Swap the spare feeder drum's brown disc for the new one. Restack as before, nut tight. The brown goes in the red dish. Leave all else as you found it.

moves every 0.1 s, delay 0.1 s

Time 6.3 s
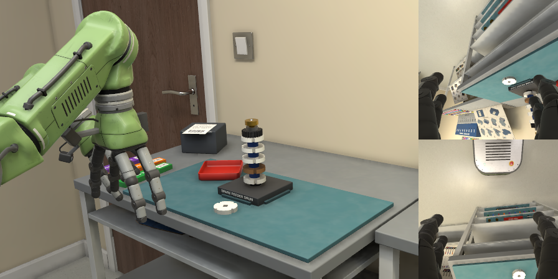C516 R462579447500600500436500577126t518426647i518574647m482574647r482426647e424544386 L455589502561579494509500600126t518574647i518426647m482426647r482574647e361568460

R501499502500503500500t500505500i500495500m500495500r500505500 L499499499t500495500i500505500m500505500r500495500
R503497508500508500500t500510500i500490500m500490500r500510500 Lt500489500i500511500m500511500r500489500
R505496515501514499500t500511500i500489500m500489500r500511500 L499499499t500489500i500512500m500512500r500488500
R504496513501512499500t500509500i500489500m500489500r500511500 Lt500491500i500511500m500511500r500489500
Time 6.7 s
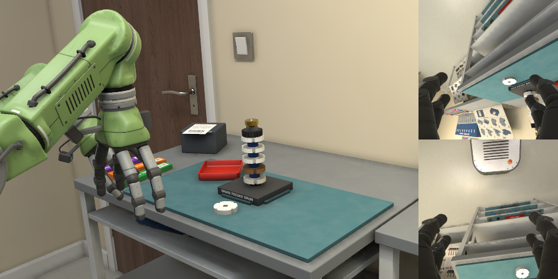C516 R463578450500600500445500583112t518436647i518564647m482564647r482436647e426544389 L454589502561579495509500600112t518564647i518436647m482436647r482564647e361567459

Rt500507500i500489500m500489500r500511500 Lt500493500i500511500m500511500r500489500
Rt500505500i500489500m500489500r500511500 Lt500495500i500511500m500511500r500489500
R499499498t500505500i500489500m500489500r500511500 Lt500495500i500511500m500511500r500489500
Rt500506500i500489500m500489500r500511500 Lt500494500i500511500m500511500r500489500
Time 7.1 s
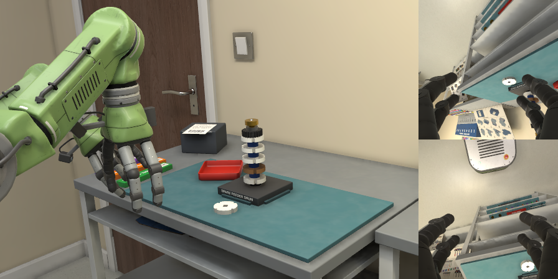C516 R464578452501600500449500586093t518443647i518552647m482552647r482448647e426544390 L454589502561579494509500600093t518557647i518448647m482448647r482552647e361567459

Rt500508500i500489500m500489500r500511500 Lt500492500i500509500m500509500r500491500
Rt500509500i500489500m500489500r500511500 Lt500491500i500504500m500504500r500496500
Rt500509500i500489500m500489500r500511500 Lt500491500i500503500m500503500r500497500
Rt500509500i500488500m500488500r500512500 L500500500t500499499i500507499m500507499r500493499
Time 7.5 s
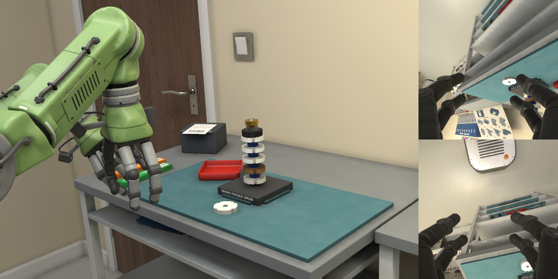C516 R464578452501600501449500586070t518453647i518539647m482539647r482461647e426544390 L454589502561579494509500600074t518547647i518457647m482457647r482543647e361567459

Rt500508500i500488500m500488500r500512500 Lt500484498i500530493m500530493r500470493
Rt500510500i500494500m500494500r500506500 Lt500499500i500499500m500499500r500501500
Rt500512499i500496499m500496499r500504499 Lt500499500i500492501m500492501r500508501
Rt500505499i500497499m500497499r500503499
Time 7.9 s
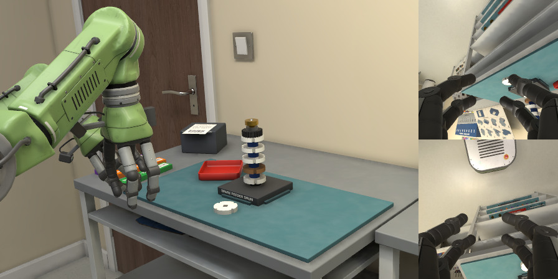C516 R464578452501600501449500586047t518465647i518528647m482528647r482472647e426544390 L455589502561579494509500600053t518539646i518469645m482469645r482531645e361567459

Rt500511497i500481494m500481494r500519494
Rt500502500i500499500m500499500r500501500
Rt500503501 B504500501
Li500499500m500499500r500501500 B512500502
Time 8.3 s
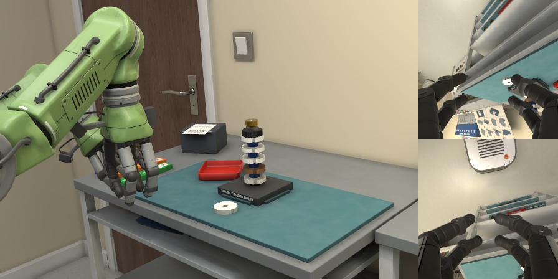C516 R464578452501600501449500586033t518473646i518522646m482522646r482478646e427544390 L455589502561579495509500600065t518541646i518460646m482460646r482540646e361567460

Ri500504501m500504501r500496501 B523499505
L502501502500500500500 B534498507
B544498509
B551499510
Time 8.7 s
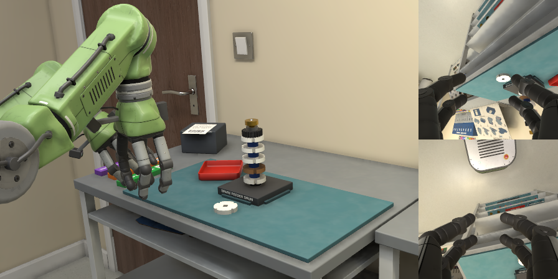C516 R471577459501600501447500585036t518474647i518525647m482525647r482475647e433544396 L460588509562579496507500600066t518541646i518459646m482459646r482541646e367567464

B555499511
B556498511
B555498511
B551498511
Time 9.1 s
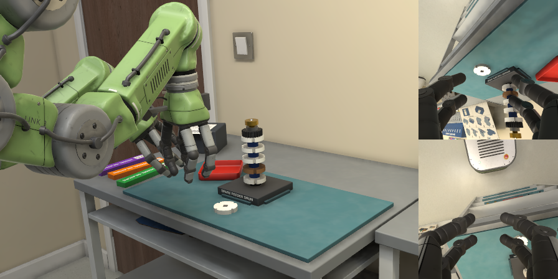C516 R490578479501600500444500583036t518474647i518525647m482525647r482474647e455544416 L478589530561579498504500600066t518541646i518459646m482459646r482541646e386567482

B546499510
B538499508
B529499505
B517499503
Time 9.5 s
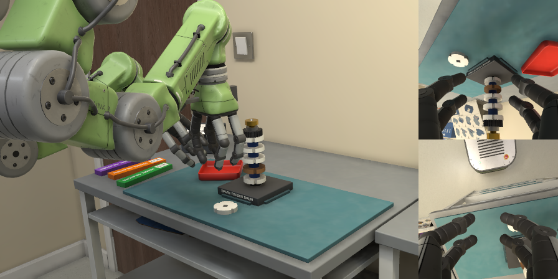C516 R501578491500600500443500582036t518474647i518526647m482526647r482474647e466544426 L488589541561579499501500600066t518541646i518459646m482459646r482541646e395567490

hold
hold
hold
hold
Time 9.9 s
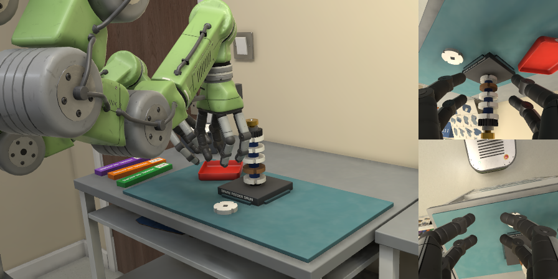C516 R502577493501600501442500582036t518474647i518526647m482526647r482474647e469544428 L489589543562579499501500600066t518541646i518459646m482459646r482541646e398567493

hold
hold
hold
hold
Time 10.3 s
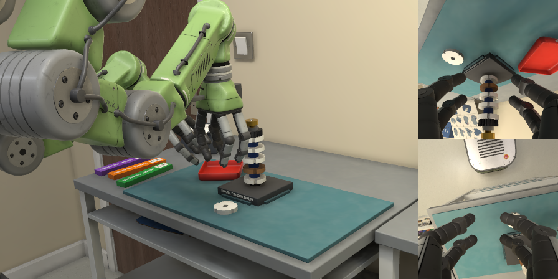C516 R502578493501600501442500582036t518474647i518526647m482526647r482474647e469544429 L489589543561579499501500600066t518541646i518459646m482459646r482541646e399567493

hold
R500499505500506500500
R504500516500514500500
R509501529500523500500
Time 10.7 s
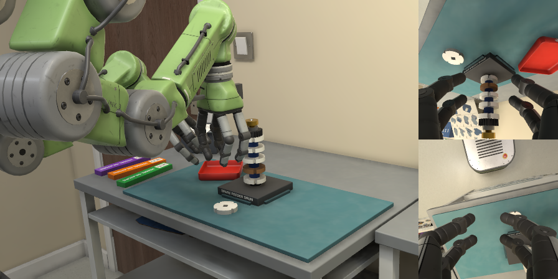C516 R502578495501600500447500585036t518474647i518526647m482526647r482474647e470544430 L489589543562579500501500600066t518541646i518459646m482459646r482541646e399567493

R512500537500531500500
R513492541500537500500
R513483542501541500500
R511473539501542499500 L499499499
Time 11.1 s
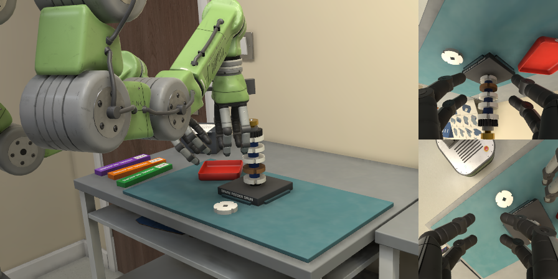C516 R508576510500600499490501600036t518474647i518526647m482526647r482474647e476542444 L489589543561579499501500600066t518541646i518459646m482459646r482541646e399567493

R510469537501542499500
R511472538502542499500
R513481541502542499500e515481540
R513492542501539500500e514484538
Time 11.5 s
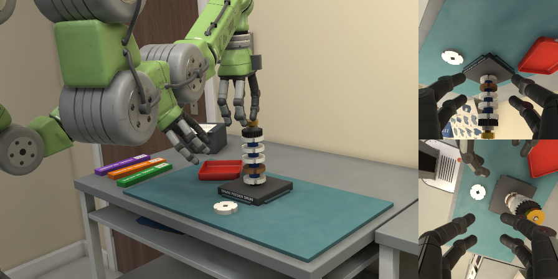C516 R515565529500600498556501583036t518474647i518526647m482526647r482474647e485529464 L489589543562579500501500600066t518541646i518459646m482459646r482541646e399567493

R513499540502535500500e513488534
R510501531502527499500
R506500520502518499500
R502499508502509499500
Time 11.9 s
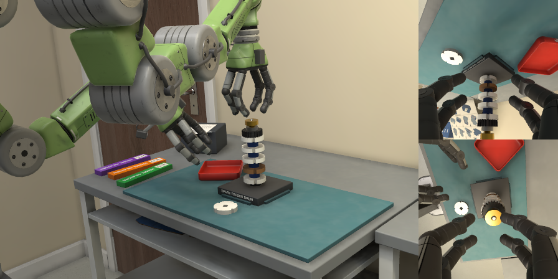C516 R519565542499600498582502557036t518474647i518526647m482526647r482474647e489525474 L489589543562579499501500600066t518541646i518459646m482459646r482541646e399568493

hold
hold
hold
hold
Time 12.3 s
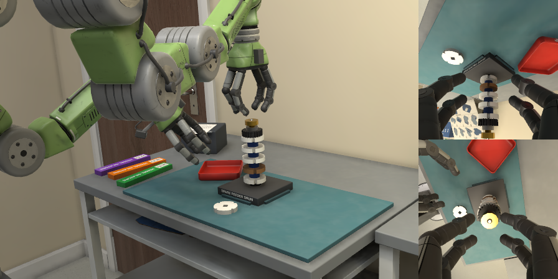C516 R519565543500600500585500553036t518474647i518526647m482526647r482474647e490526476 L489589543562579499501500600066t518541646i518459646m482459646r482541646e399568493

hold
R501506500t500501500i500499500m500499500r500501500
R501513501t500511497i500485496m500485496r500515496
R500517500t500502500i500498500m500498500r500502500
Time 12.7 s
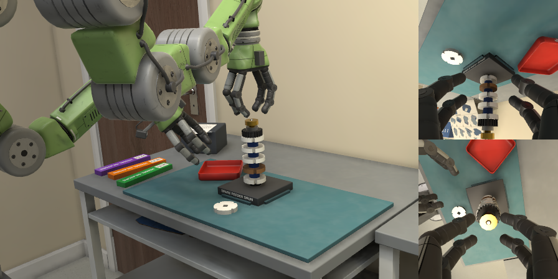C516 R520567543500600500585500553034t518475647i518525646m482525646r482475646e490526476 L489589543562579499501500600066t518541646i518459646m482459646r482541646e399568493

R500516499501500500500t500509497i500488496m500488496r500512496
R500513498t500497502i500505502m500505502r500495502
R500509498
hold
